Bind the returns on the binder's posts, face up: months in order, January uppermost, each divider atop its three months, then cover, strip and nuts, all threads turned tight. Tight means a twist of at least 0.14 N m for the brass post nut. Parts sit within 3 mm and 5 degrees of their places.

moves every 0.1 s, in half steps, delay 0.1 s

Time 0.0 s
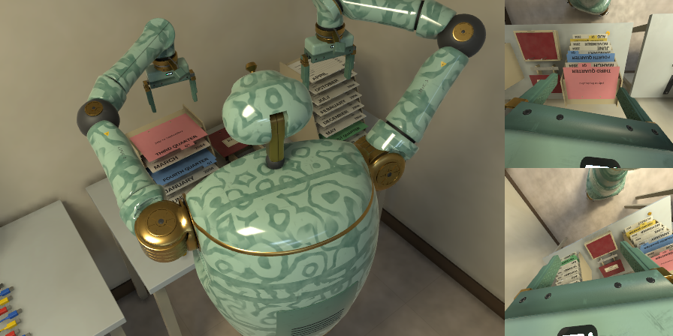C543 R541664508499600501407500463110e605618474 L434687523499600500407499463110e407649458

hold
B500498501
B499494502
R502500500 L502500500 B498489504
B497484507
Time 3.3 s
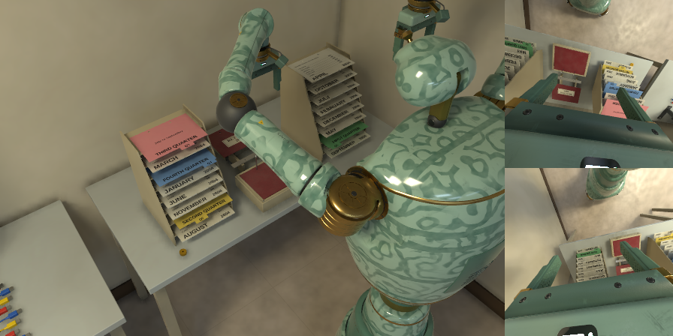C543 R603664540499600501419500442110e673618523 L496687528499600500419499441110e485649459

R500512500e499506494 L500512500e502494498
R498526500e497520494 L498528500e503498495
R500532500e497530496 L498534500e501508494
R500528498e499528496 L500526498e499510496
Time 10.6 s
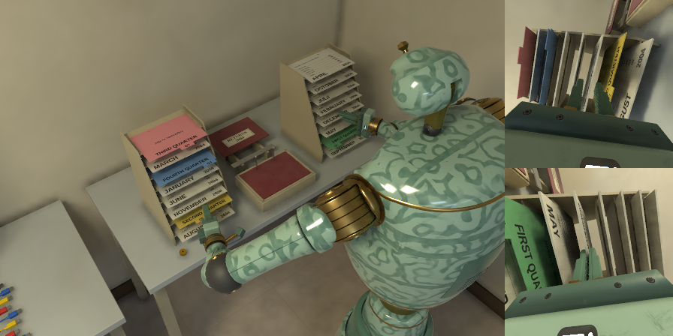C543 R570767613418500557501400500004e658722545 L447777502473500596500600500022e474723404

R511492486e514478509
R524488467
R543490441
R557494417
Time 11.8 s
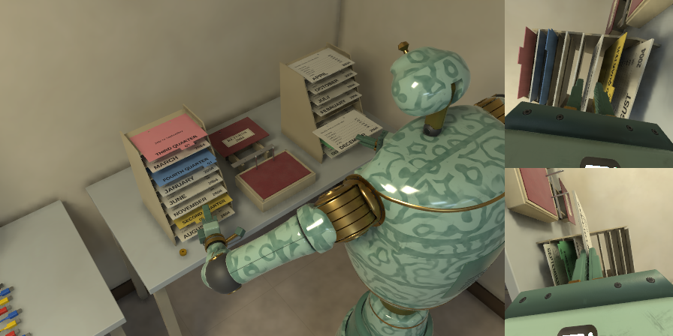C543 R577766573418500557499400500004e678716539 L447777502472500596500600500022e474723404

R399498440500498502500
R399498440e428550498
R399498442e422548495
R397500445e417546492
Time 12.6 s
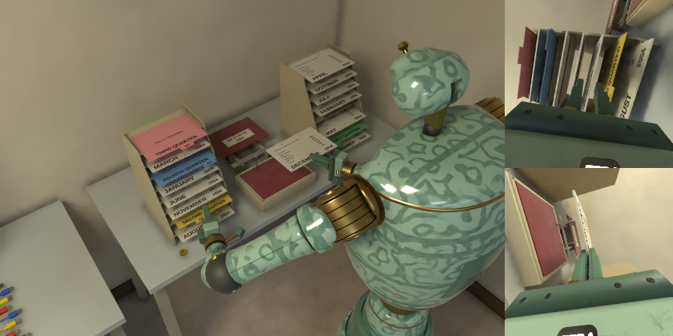C543 R534766551418502557499400502004e646736536 L447777502472500596500600500022e474723404

R405504502490498492500
R426504508493498493500
R451500510495500495500
R473500505495500497500
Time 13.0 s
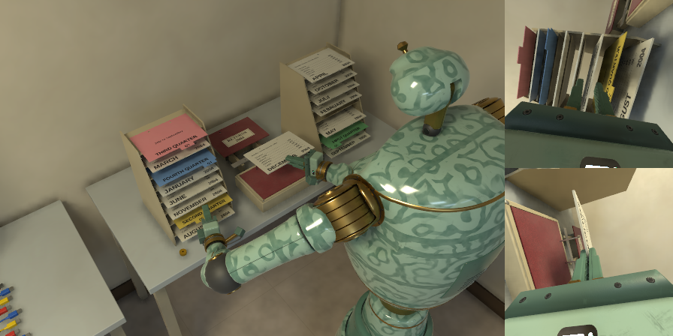C543 R515767552417510556494401508004e628737535 L447777502472500596500600500022e474723404

R489500504
hold
hold
hold
hold
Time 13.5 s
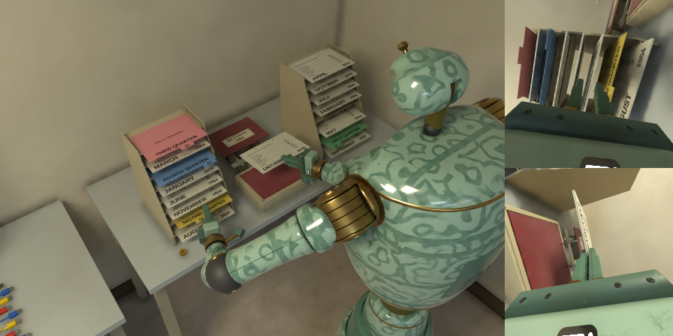C543 R512768552418512555493401510004e624736534 L447777502473500596500600500022e474723404

R500508500 L492502512
R500520502 L482506524
R498532502500502500500 L473506538e503506546
R498536502 L470504543
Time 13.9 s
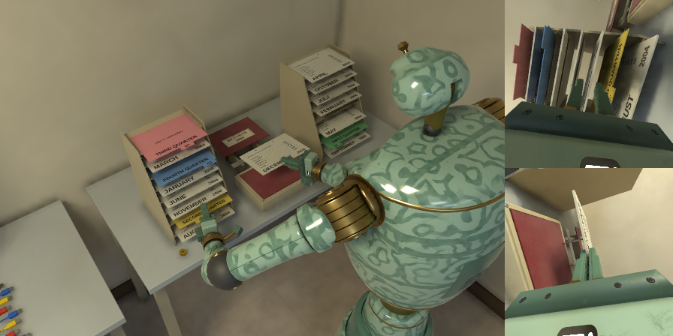C543 R512770553418512556493401510004e624737534 L445778506473500596500600500022e475724407

R500538500 L474502536
R502532498 L484502523
R502522498
R502514498 L498498502
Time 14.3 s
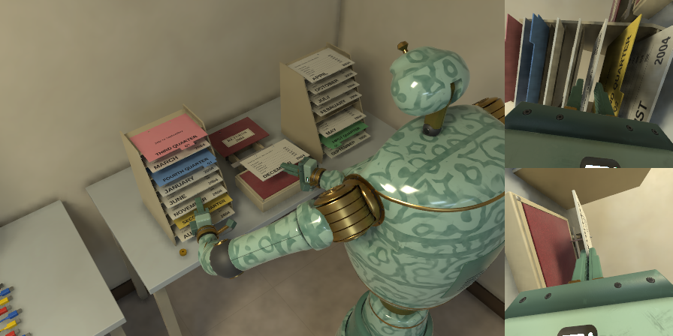C543 R512778553418512556493401510004e621739530 L440779513473500596500600500022e476725416

hold
hold
R500500500
hold
hold
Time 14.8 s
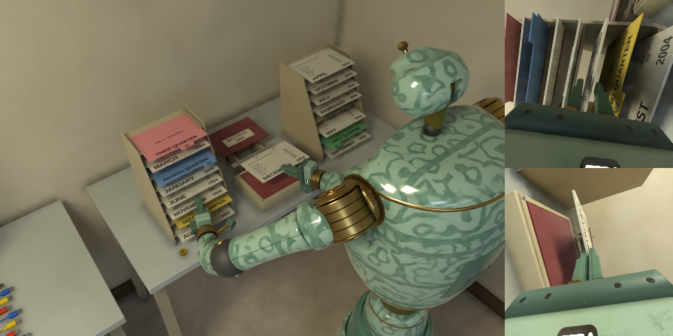C543 R512779553418512556493401510004e621740530 L440779513472500596500600500022e476725416

R502512500 L500498500500500500478
R502530500
R502548498 L500494500
R500554498 L502490500
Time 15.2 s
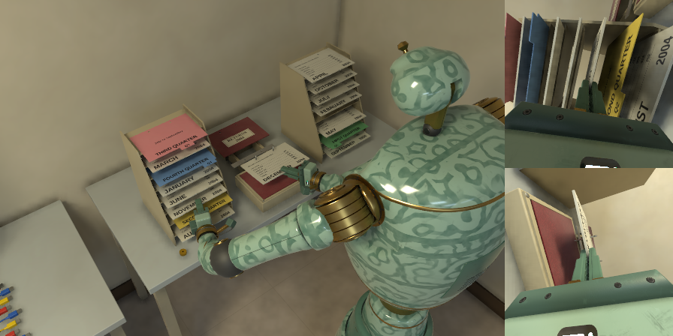C543 R512783553418512556493401510004e620741528 L440779513472500596500600500004e476725416

R500544498
R502530498500500500510
R502514500500500500509
hold
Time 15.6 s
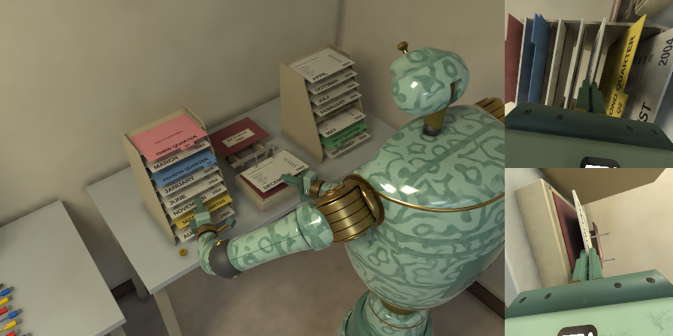C543 R512791553418511556493401510004e615743523 L440778513472500596500600500003e475724415

hold
R502498498 L502498498
R510498488 L509498486
R522498475 L519498472
R540490464 L536496446
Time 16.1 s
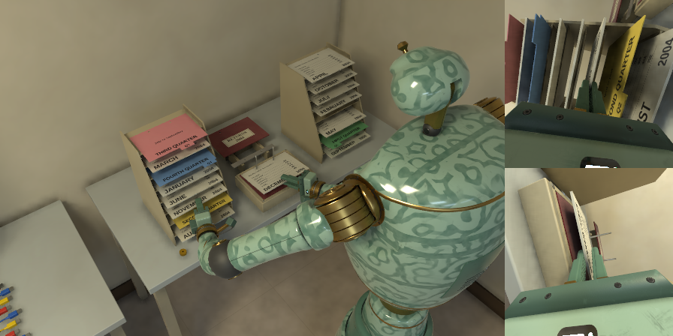C543 R512792552418511556493401510013e616743523 L440778512472500596500600500003e475724414

R552478463502500502500 L551494427
R556456497505500503500 L560496413
R556438536505500503510 L564496412e497478431
R553426563505500505500 L570496419
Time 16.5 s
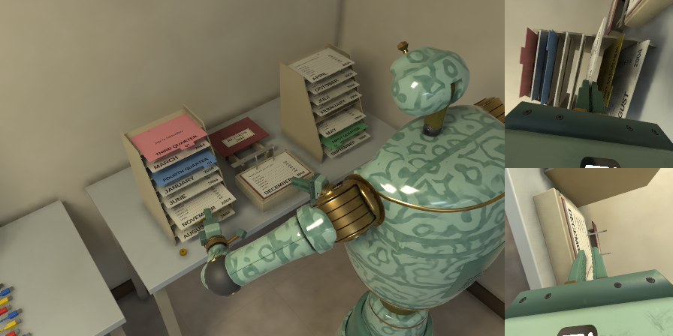C543 R522788547418511556493401509013e628744526 L450777498472501596500600500003e474722400

R550424568505500505500 L577496436
R550424566505500505500e559450552 L584492481
R552426565507500503500 L589492529
R552430569505500503500 L589492560
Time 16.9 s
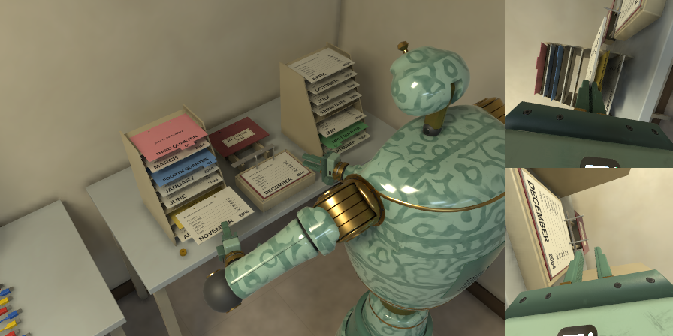C543 R533772560418507557496400506023e641736537 L466776486472500596500600500003e475719390

R553434571505500503500 L585490569
R553436571505498503500 L583490571
R553438573505498503500 L583490571e522542549
R554444577503500504500 L583492569e525540554
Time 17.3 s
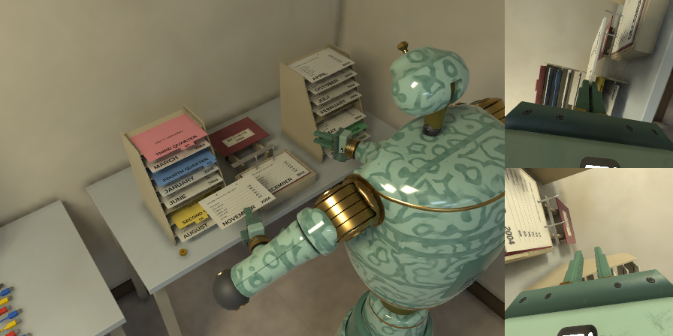C543 R544758574417503556498400503023e654724544 L484775500472500596500600501003e479728397

R554448579 L583490571
R557450581502500502500 L582490574
R557456583 L576490577498500498500
R557462583 L565490583495500497500
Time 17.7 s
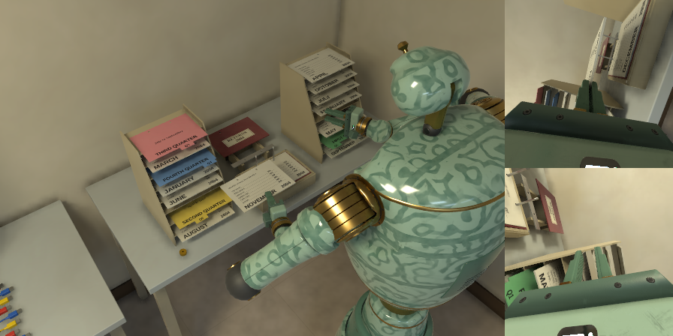C543 R555747591417501556500400501023e664714547 L501773516473499596500600501003e485737409

R553464583 L553488592493502495500
R547472572 L537486597493502495500e525506585
R538478558 L523486597491502494500
R528486539 L511488588491500494500
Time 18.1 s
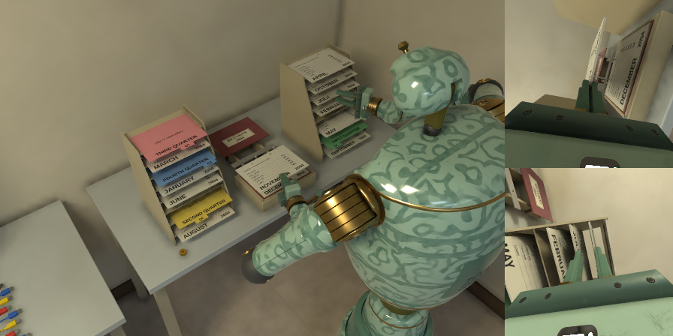C543 R565740606417500556500400501023e669707548 L511771532473503596502600497003e493742424

R517490525 L504488571493500495500
R508494511 L501492547495500497500
L499494527495500497500
R500498498 L498496513
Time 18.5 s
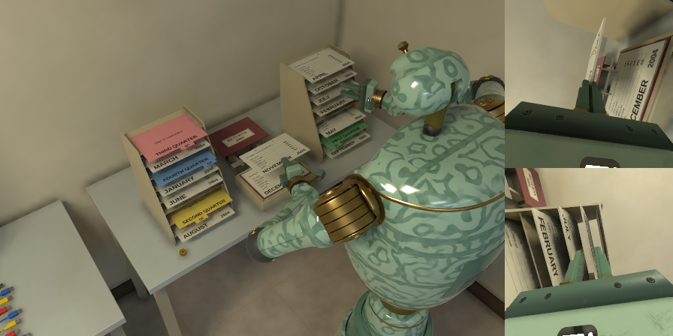C543 R570738614417501556500400501023e670705548 L513769550473510596506599491003e496740437

hold
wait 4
R500498498
hold
hold
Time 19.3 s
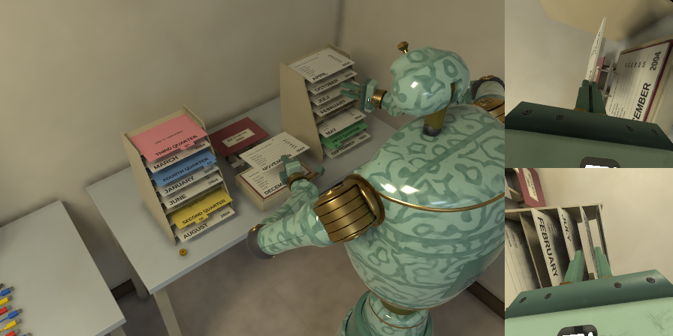C543 R570737613417500556500400501023e670705548 L513769552473512596507599490003e496740439

hold
R492498512 L500508498
R482498524 L502520498
R470498536e459500518 L502532500
R470498543 L502534500
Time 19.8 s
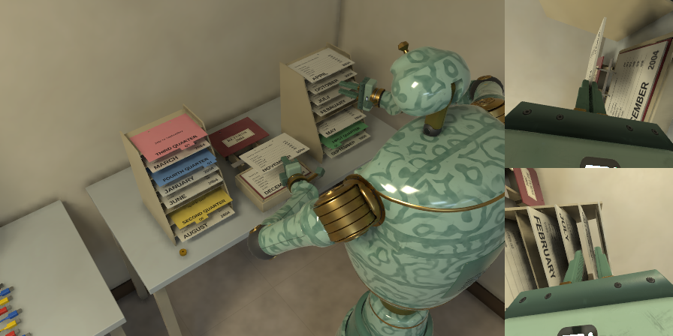C543 R568737616417500556500400500023e668706549 L513771552473512596507599490003e497740439

R475496538 L500534500
R484500523 L500530498
R492498510502502500500 L502522498
R498500502 L502512498
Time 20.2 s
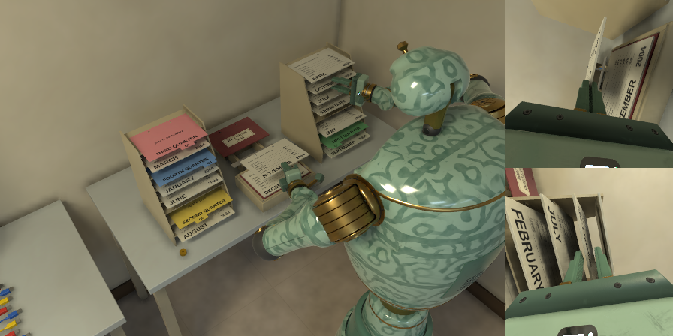C543 R563737623417500556500400501023e660706552 L513778552473512596507599490003e501742439

R502500500500500500500 L502506498
hold
hold
L500498500
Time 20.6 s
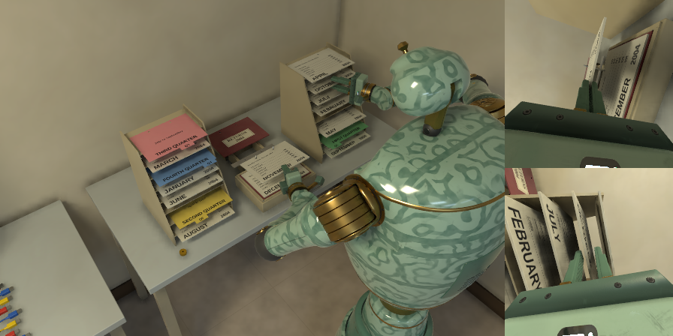C543 R563737624417500556500400500023e659706552 L513780552473512596507599490003e501743440

R500498498500500500478 L500500500
L500512500
L500526498
R500494500 L500542498
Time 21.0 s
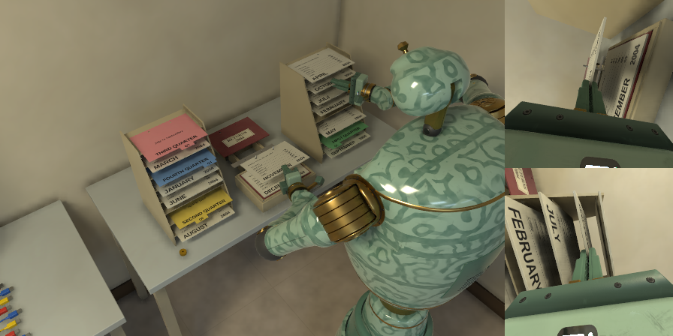C543 R563737624417500556500400500003e659706552 L513781552473512596507599490003e502743440

R500490500 L502550498e526504519
L502542498
L500526500500500500510
R502498498 L500514498
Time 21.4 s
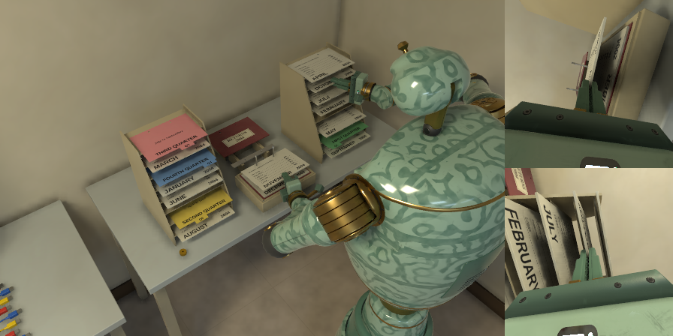C543 R563736624417500556500400500003e659705552 L513790552473511596507599490003e507744443

hold
hold
R501498496 L502498498
R509498486 L509498486
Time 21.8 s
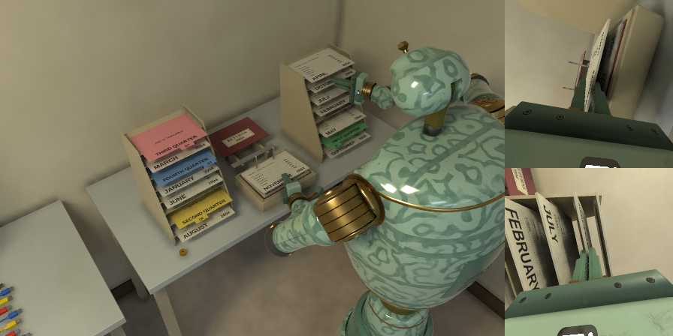C543 R563736624417500556500400500003e660705552 L513792552473512596507599490013e508744444

R521496469 L517498470
R540494443 L521490449
R556494420 L512478435502500502500
R563494408 L476458440505500503500
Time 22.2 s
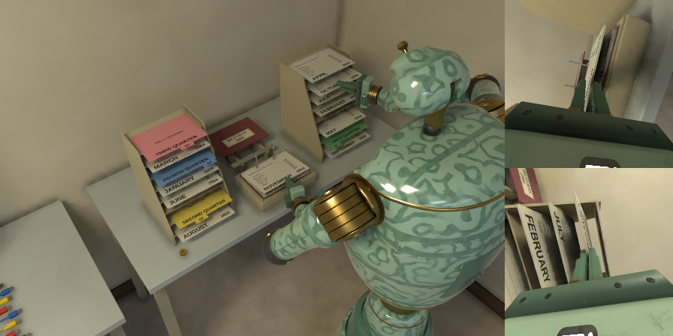C543 R569736616418501557500400501003e667705550 L517791544473512596507599490013e506746438

R563494404 L438442453507498505509e433476448
R546494401 L417432463507498505500
R519496400 L413432464507500505500
R472496410 L411432464507500505500
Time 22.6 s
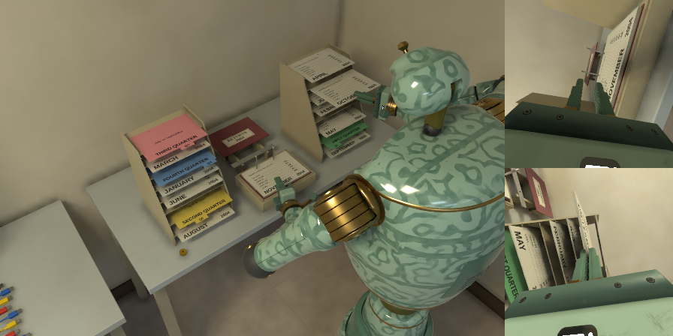C543 R580735596418501557499400500003e683700542 L505779534472508596505600493022e494742426

R428498426e463526518 L410436465507500505500
R402498438500500502500e438540528 L406440466507500503500
R397500443e428546528 L406444466505500503500
R399500440e421548526 L408446465505500503500
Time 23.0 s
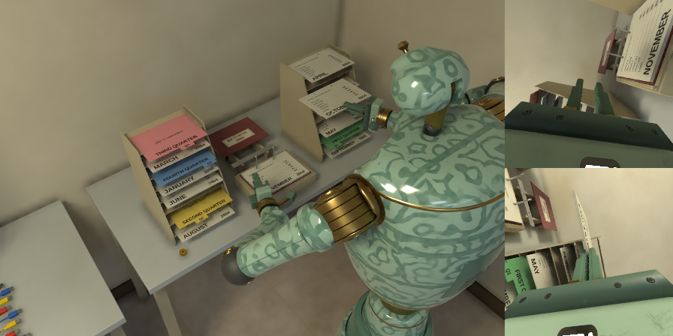C543 R565735581418500557500400500003e678704544 L486767527472504596502600497022e481732415

R401498440 L406448466505500503500
R401498442 L402454466
R401502444 L400460467502500502500
R403512444500498500500 L398462467e476450472
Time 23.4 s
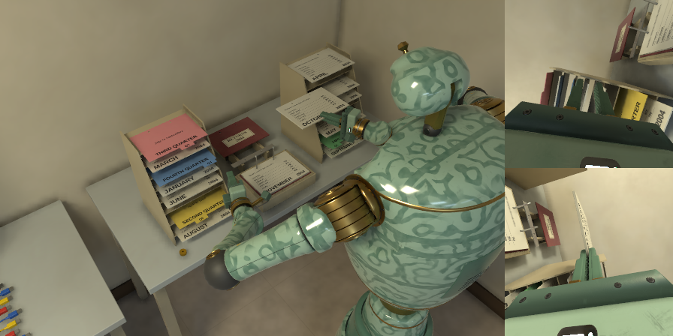C543 R547736570418500557500400500003e661714548 L468758520472501596501600499022e473721405

R406528445498498498500 L402468468502500502500
R415550453495500497500 L415472474
R425570460495500495500 L429480479
R437586470493498495500 L450486485
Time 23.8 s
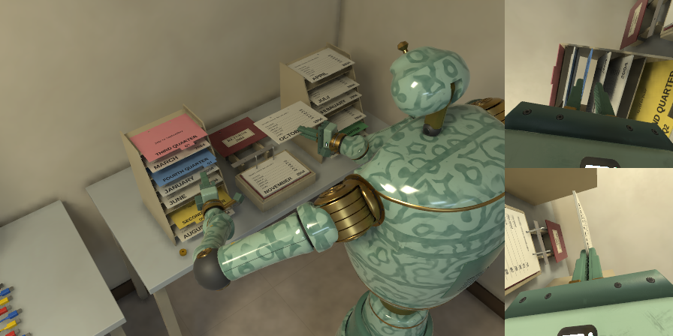C543 R525744558418503557498400503003e640724546 L446751513472500596500600500022e469712400

R448596475491498494500 L469492490
R462590481491500494500 L487496494
R471576485493500495500
R480552492495500497500
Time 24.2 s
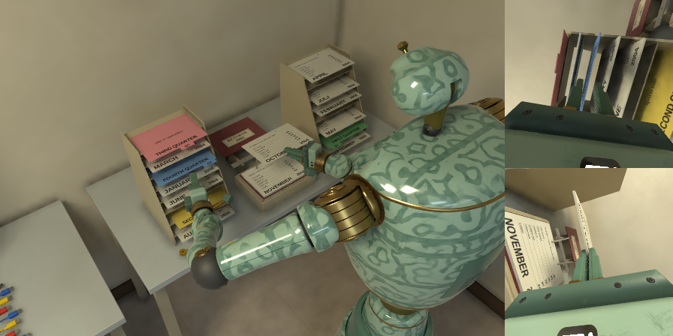C543 R514762554418509556494401508003e627733539 L440749511472500596500600500022e468710399

R489532494
R497516496
hold
hold
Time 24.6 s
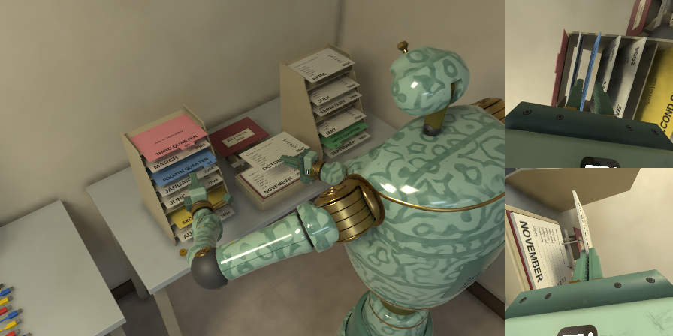C543 R512768553418511556493401510003e623735535 L440749511472500596500600500022e468710399

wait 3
R500498502 L502498500
hold
L502498500
R502498500
hold
L500498502
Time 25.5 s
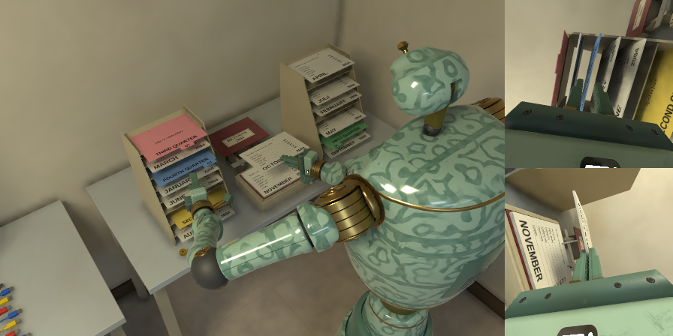C543 R512768553418511556493401510003e623735535 L441749511472500596500600500022e468710399

R502508498 L492500512
R502518498 L483500526
R502530498 L473500538
R500536498 L470500545
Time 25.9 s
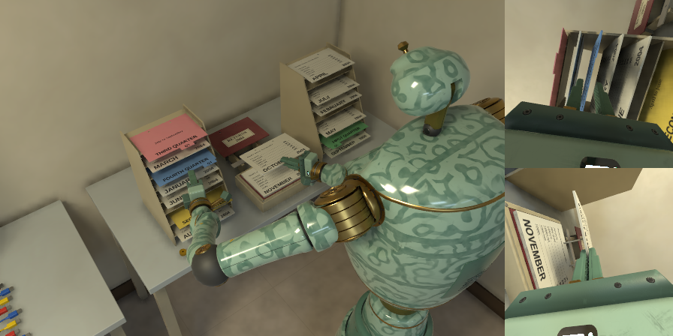C543 R512771553418511556493401510003e623736535 L438749515472500596500600500022e468711402

R502536498 L475498538
R502530498 L484498523
R502522500 L492498510500500500500
R500512498 L498500502
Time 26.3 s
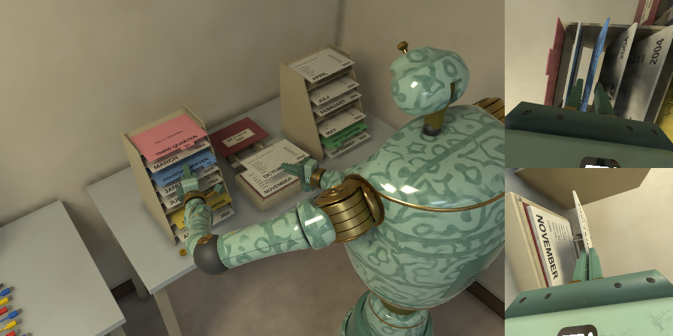C543 R512777553418511556493401510003e621738532 L433749521472500596500600500022e468712410

R500506498
hold
hold
hold
R502510500 L500498498500500500478
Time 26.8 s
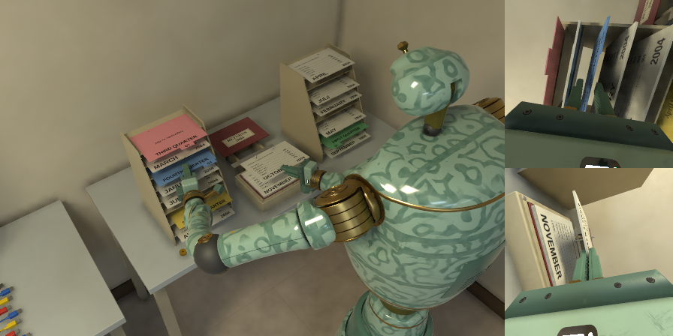C543 R512779552418511556493401510003e620739531 L433749522472500596500600500022e468713410

R502524500
R502540498 L502494500
R500546500 L502490500
R500538498
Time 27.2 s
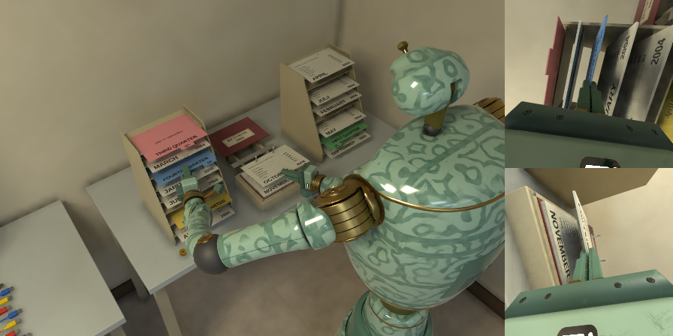C543 R512784553418511556493401510003e619740528 L433749522472500596500600500001e468712410

R502526498500500500510
R502512500
hold
hold
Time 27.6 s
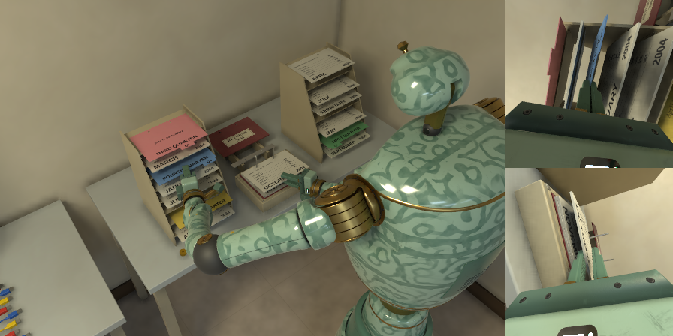C543 R512790552418511556493401510013e616742525 L433748522472500596500600500001e468712410

R502498498 L502498498
R509498486 L511498486
R521498473 L522496467
R543498461e542508506 L541496441e497484442
R566500461500500502509 L556496420
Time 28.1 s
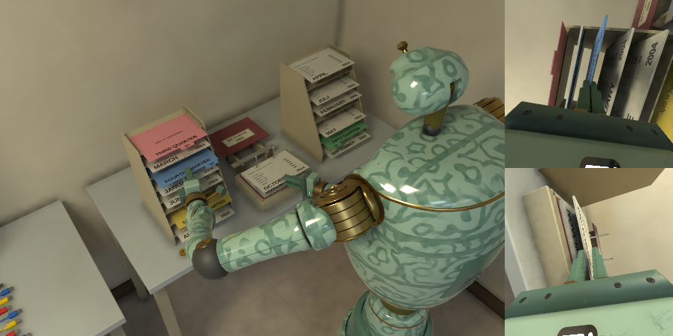C543 R515790549418511556493401510013e618742525 L436748517472500596500600500001e468712406

R584502492502500502500 L565498408
R593504529 L570496411
R598504552502500502500 L581496437
R599506556 L592498472
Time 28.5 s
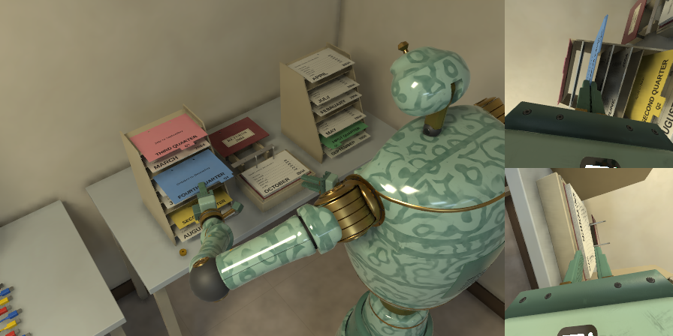C543 R533791549418510556493401509022e633743529 L450747499472500596500600500001e469706389

R597506560502500502500 L595500518
R594508561 L592500555e503540544
R590510564502500502500 L590500576
R591510568 L591500578
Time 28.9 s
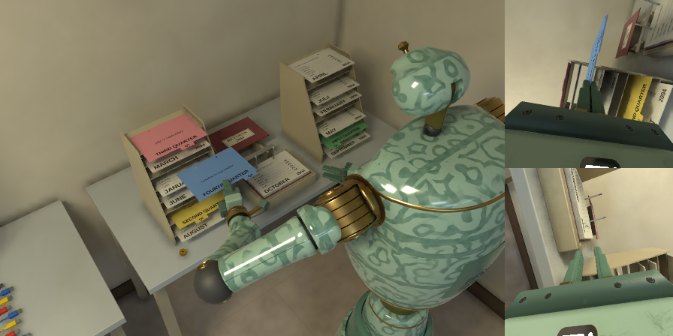C543 R553792562418509556494400508022e648737534 L469747505472500596500600500001e470710390

R589510568e540472517 L592500576
R587510569e531476514 L590500574
R584512573e525480511 L588502576498500500500
R580512574e518486507 L586506577498500498500
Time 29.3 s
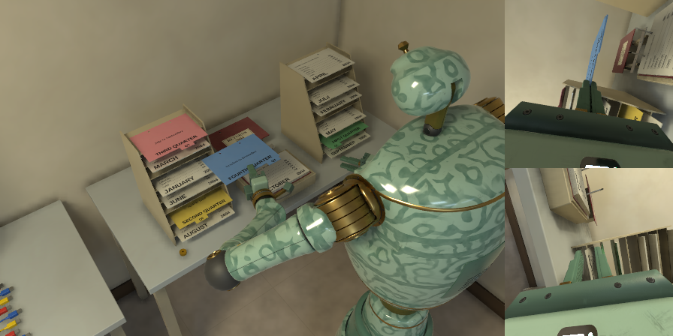C543 R571794577417508556495400507022e657732538 L488748521472499596500600501001e473722405

R568510564e509492504 L582518578497500496500
R553510553e500498502 L576532577495502497500
R536508536e498502500 L568552574493502495500
R523504522e498502500 L557566570491500494500
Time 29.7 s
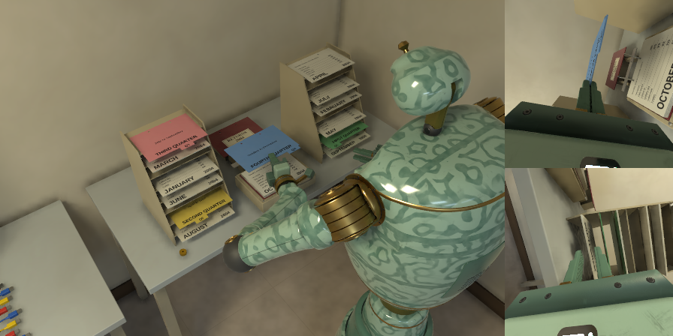C543 R584797589417508556495400507022e659729539 L504753538473502596501600498001e482732424

R510500510e498502502 L544568559490500492500
L534560546491502494500
R500498500 L520546529493502495500
L509530517495500497500
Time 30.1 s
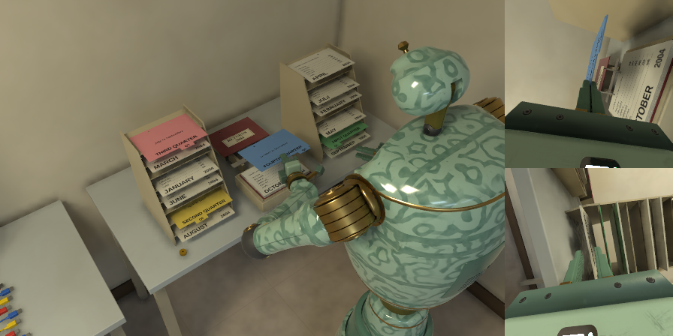C543 R586797591417508556495400507022e659729539 L513766551473509596506599492001e493738437

L503514506
hold
hold
hold
L500500500
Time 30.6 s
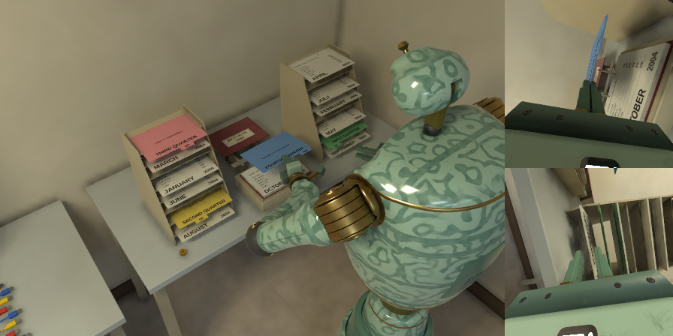C543 R586797592417508556495400507022e659729539 L514769552473511596507599490001e496738440

R500500498 L500500500
hold
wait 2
R490500512 L500508498
R480502524 L497520496
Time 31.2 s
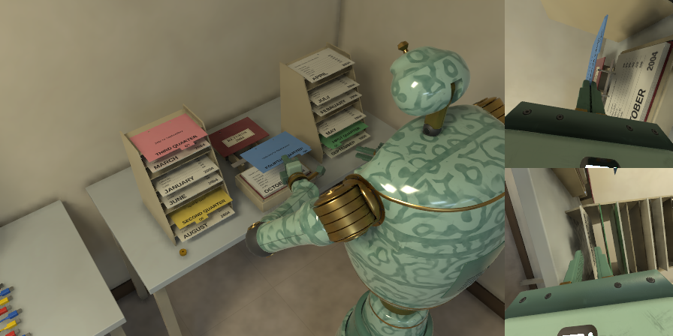C543 R586797591417508556495400507022e659730539 L514769552473511596507599490001e496738440

R470502536 L497532496
R470500543 L498534498
R477498537 L500534498
R484500523 L502532498500502500500e510504508
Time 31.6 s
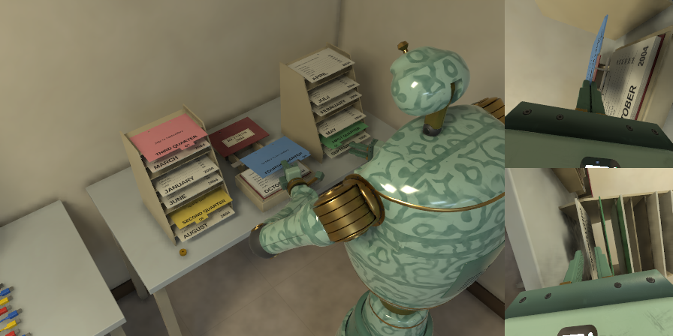C543 R580797599417508556495400507022e651732539 L513775552473511596507599490001e498740440

R494500509 L502524498
L500512500
L500506500
R500500500 L502502500
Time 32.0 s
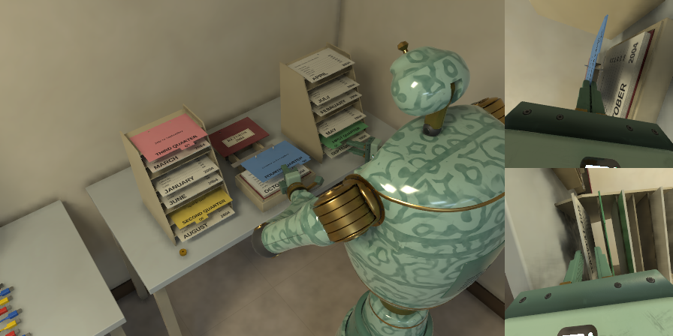C543 R579797601417508556495400507022e648732539 L513780552474511596507599490001e500741441

hold
hold
R500492500507500505500 L500510500
R500488500512500508478 L500522500
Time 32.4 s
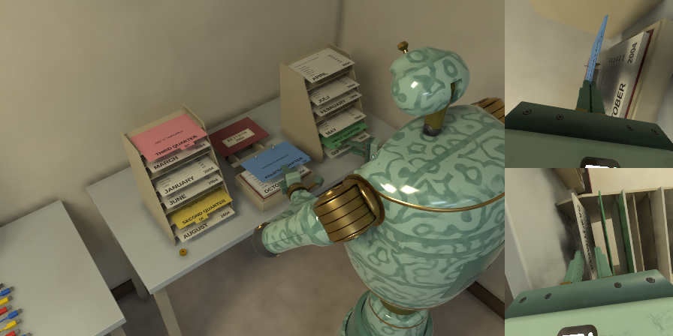C543 R578797601417508556495400507022e648733539 L513780552474511596507599490001e500741441

R502492498 L502536498
R500496498503500504500 L502542498
L500534500
R500498500 L500522500500500500512
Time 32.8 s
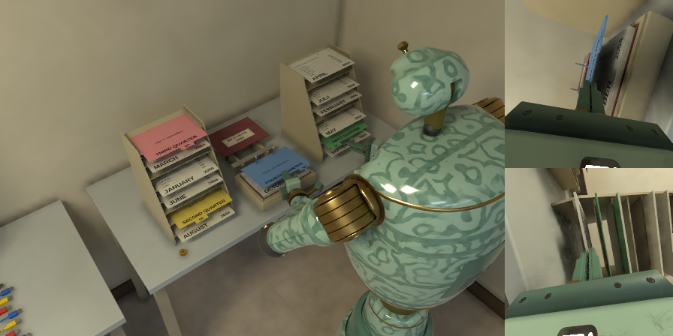C543 R578796601417502556499400502003e646734538 L513788551474511596507599490001e504743442

hold
L500504498
hold
R502498498 L502500498
